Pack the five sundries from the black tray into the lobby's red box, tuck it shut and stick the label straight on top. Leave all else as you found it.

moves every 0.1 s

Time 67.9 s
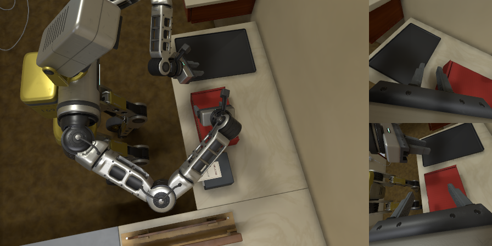C572 R522754351478576561597511520084e484732270 L515762393566568533544500410030e479693440

B499500499
B495500489
B488500472
R499500498 B481501456
L499499498 B477501447
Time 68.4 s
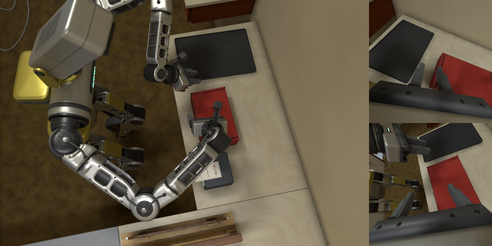C572 R514754339484576563599512511084e472732263 L512762382569568526535500407030e480693434

B477501447
B482501457
B489501475
R501500501
R501500502 L501501502
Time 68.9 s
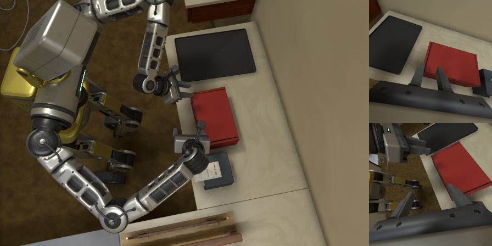C572 R504753328491576564599511500084e450732255 L507761370571568519525500403030e481693423

hold
L500500500
hold
hold
hold
R497502496506506503460
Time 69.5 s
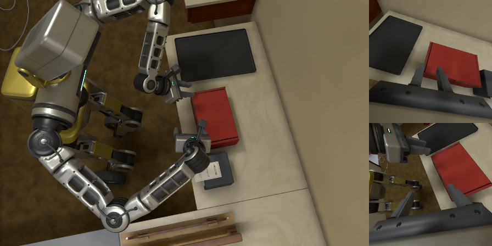C572 R505753328491575565599512500084e451732256 L507762370571568519525500403030e481693424

R494504492512513506460
R493506489516518508460
R493505489518521508475
R493506488519522509500
R493506487519521509500
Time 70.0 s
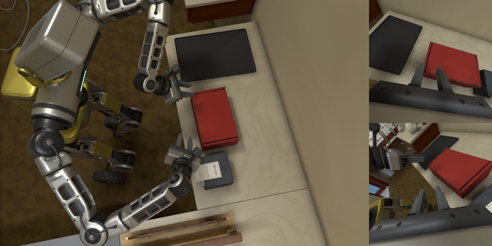C572 R501756323507554584592529474026e434740245 L507762370571568519525500403030e481693424

R494507488519521509500
R495507488519521509500 L501500499500501500470
R496507488519521509500 L503501496500507501500
R496507487519521509500 L506501492501515501500
R497508487520521509500 L509502488501521502500
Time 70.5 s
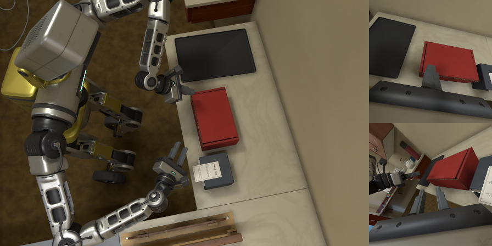C572 R498760315539523589567559455026e412744237 L509762367572569508510501401000e481693426

R498509487520522509500 L510502485501525502500
R499510487519522509500 L510502485501527502500e494497521
R499510487519521509500 L510502485501527502500e493496521
R500511486519521509500 L510502484501527502500e494500520
R500513485519521509500 L509503485501526502500e495502518
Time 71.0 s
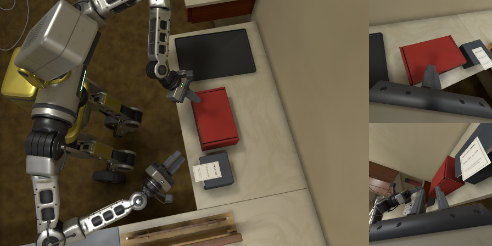C572 R498766307571502571536584461026e395752240 L515763359565572475461503408000e478692437

R501514485519521509500 L508503485501526503500e495498514
R502516484519522509500 L508503486501527503500e495495509
R504517483519521509500 L508502486501527503500e496495505
R504517483518520509500 L506503486501526503500e499499502
R505514486514516507500 L505502488500524502500
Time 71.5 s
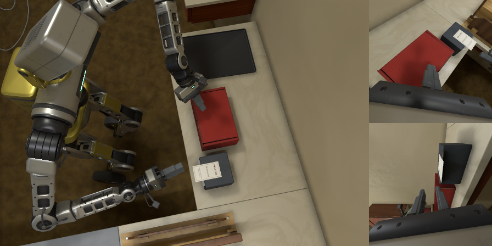C572 R499774298592497538509598484026e380768256 L518765351542576450422501437000e476691441

R504511490510511505500 L505501490500521501500
R504511491508509504500 L506500491501518500500e503506497
R505513489509510504500 L504501491501516501500e505521505
R506513489509510504500 L503502494500513502500
R504508494505506503500 L501501497500508501500
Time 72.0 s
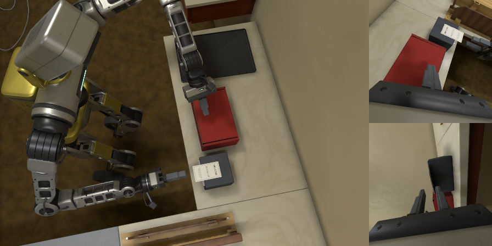C572 R502781293598500521500600500026e377776268 L521766347524577440407499462000e478697440

hold
hold
hold
hold
R501500500 L500502500
R508500501 L500511499
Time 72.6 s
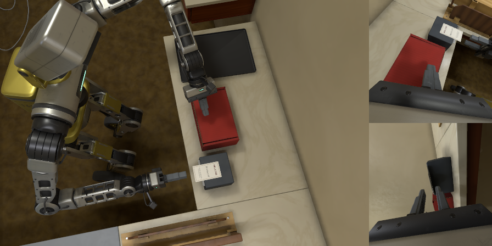C572 R502781293598500520500600500026e377777269 L521766347523577440407500463000e478698441

R514500501 L500522498
R517500502500501500500 L500524498
R517500502 L500520498
R516500502 L500516499
R514500501 L500514500
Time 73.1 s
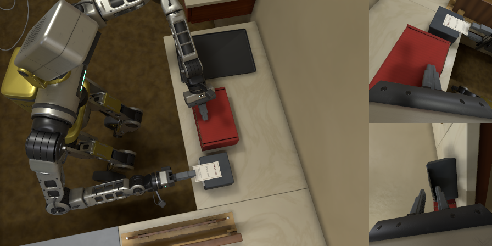C572 R511781294598500519500600500026e386779269 L521777346523577440407500463000e480703438

R509500501 L500508500
hold
hold
hold
R500500500500500500474 L500490500
R500499500 L503478501
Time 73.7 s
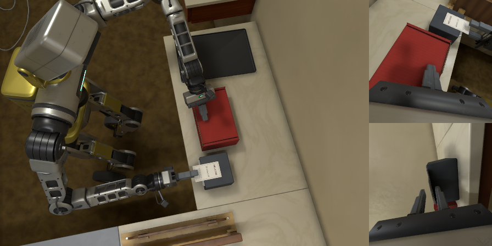C572 R513781294598500519500600500011e388780269 L521777346523577440407500463000e480703438

R498489500 L512471503
R497478502 L521474505
R500475515500500502500 L529480506
R504475529500500504500 L533485507
R507479542499500506500 L529488506
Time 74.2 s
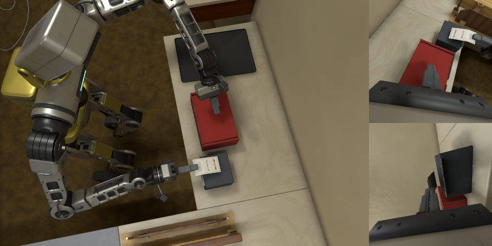C572 R513771300598503519497600500000e392778265 L533764349523577440407499463000e480704439

R509483550498499507500 L522491504
R510486552498499508500 L513495502
R510490550498500510500 L505498501
R508493544498500509500
R507496537498499507500e528505528
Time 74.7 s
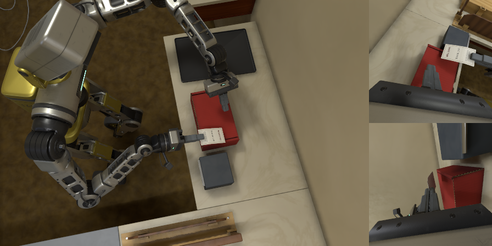C572 R518764327596519519482598496000e412782276 L539762350523577440407499463000e481706437

R508500539498499508500
R509503545499499510500
R509503541499500509500
R507503531499500506500
R503501517499499503500
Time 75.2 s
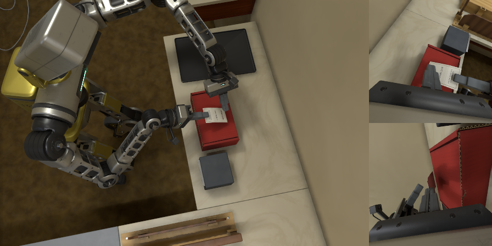C572 R523765347592533519467594493000e426783294 L539762350523577440407500463000e481706437

hold
hold
hold
R500507499 L500508500
R501513499 L500516500
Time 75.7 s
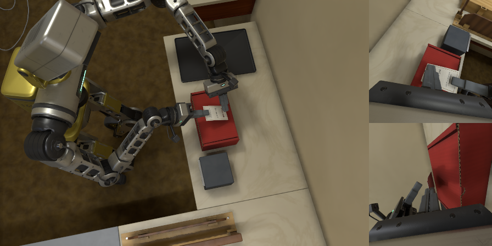C572 R523767348592534520467594493000e426783295 L539764350523577440407500463000e481706437

R501514500 L500520500
R500513500 L501520500
R499512500 L501519500
R500509500 L500517500
R500505500 L499514500
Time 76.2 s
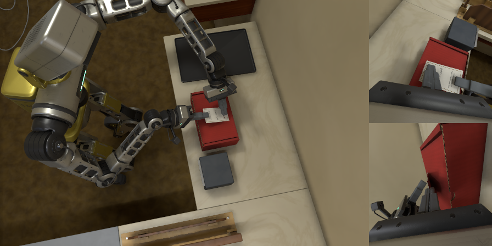C572 R523773349592534520467594493000e423784294 L539774350523577440407500463000e482712436

L499512500
L500511500
L501510500e501502498
L501506500
hold
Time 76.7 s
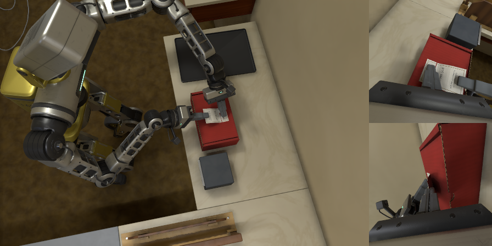C572 R523773348592534520467594493000e423783294 L539777350523576440407500463000e482714435

hold
hold
R500499500500499500513
hold
R500500500
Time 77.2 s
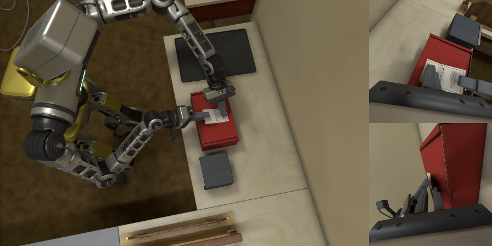C572 R523773348592534520467594493013e423783293 L539777350524576440407500463000e482714435

hold
hold
hold
R496500499
R488500497
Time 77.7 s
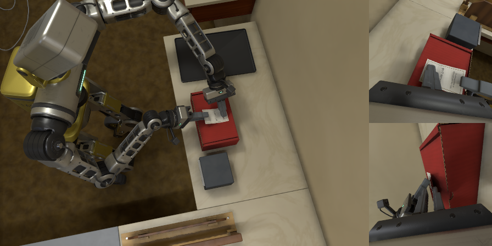C572 R521773348592534520467594492013e422783293 L539777350524576440407500463000e482714435

R483499495
R481498494
R482492492e489505495
R485483489
R489476484500501500527 L499500501
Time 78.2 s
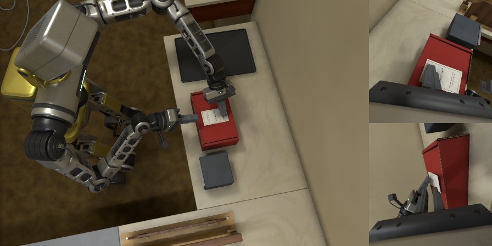C572 R512767343592534520467594493016e416785290 L539777350524576440407500463000e482714436

R492473482 L498491500
R494473482 L492486498
R496476483 L483489496
R498484487 L480499496
R500493494 L485507497
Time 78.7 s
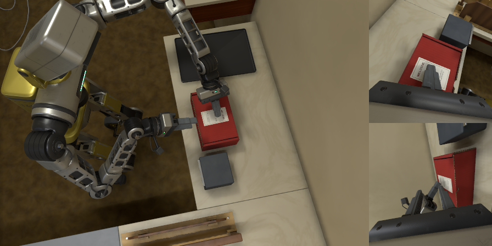C572 R509756335592534520467594493040e420783284 L532774348523577440407500463000e481709438

L492511499
L497513500
L499510499
hold
L499499500
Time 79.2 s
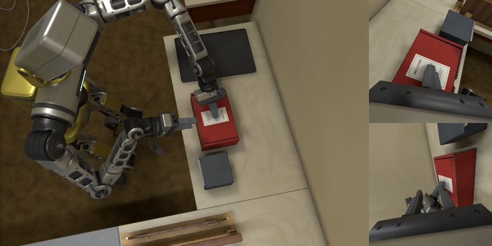C572 R509756335592534520467594493040e420783284 L531777348524576440407500463000e481710438

L497490499
L491485498e498483501
L483489497e497479501
L480499496e498486500
L486507496e500495498
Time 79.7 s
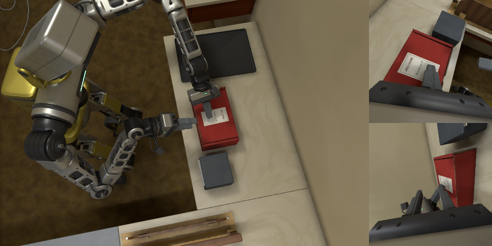C572 R509756335592534520467594493040e420783284 L524774347523577440407500463000e480703438

L493512498e501500497
L497514500e502506497
L498510500
L499505500
R500500500
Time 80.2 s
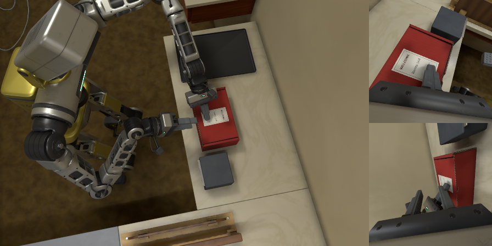C572 R509756335592534520467594493040e420783284 L523778346524576440407500463000e481704437

hold
hold
L499491501501500501540
L498477504501500501540
L496465510500500500540
L493464518500500500519
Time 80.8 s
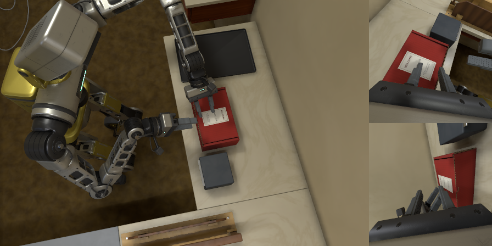C572 R509756335592534520467594493040e420783284 L521767350524577440407500463050e478699441

L491464522
L490465523
L491470520
L494478516
L497489508
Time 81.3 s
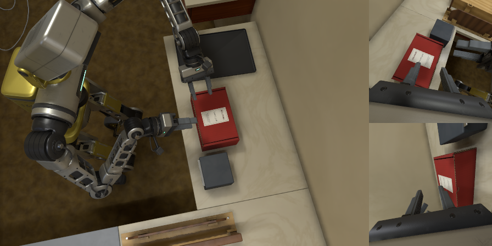C572 R509756335592534520467594493040e420783284 L517752360524577440407500463050e470693454

L499496502
hold
hold
hold
hold
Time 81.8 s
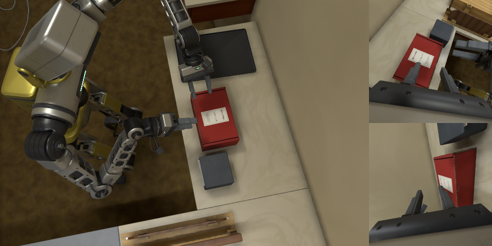C572 R509756335592534520467594493040e420783284 L517751360523577440407500463050e470693455

hold
hold
hold
hold
hold
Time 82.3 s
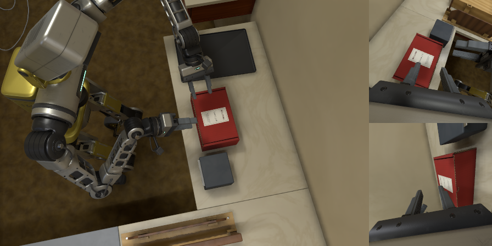C572 R509756335592534520467594493040e420783284 L517751360523577440407500463050e470693455

done
